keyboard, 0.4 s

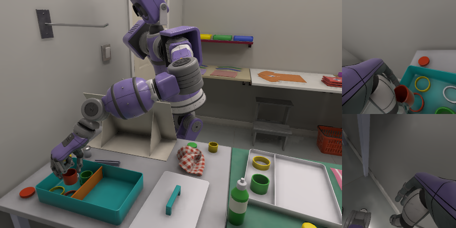R -224 704 1271, 40 92 4, -91 40 -8, 30, tips 15 24 124, 21 69 126, 4 69 125, -12 70 122. L -312 460 581, 1 100 1, 81 -1 58, 23, tips 15 -20 124, 15 -72 125, 7 -45 63, -10 -43 56. Base. Camera 1388, 1 40 92, 100 -2 0

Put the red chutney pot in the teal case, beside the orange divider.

L> a3 s1 q1 x15
